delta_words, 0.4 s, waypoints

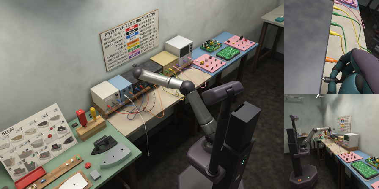R -37 1213 1502, -20 96 21, 89 8 45, 0, tips 15 36 106, 19 55 108, 7 45 63, -10 43 56, -22 41 51. Base. Camera 2113, -4 65 76, 100 6 0

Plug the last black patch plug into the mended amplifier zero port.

R left 3 up 1 away 2 tipaway 0t504510495i502489492m500500500r500500500l500500500 B500500500
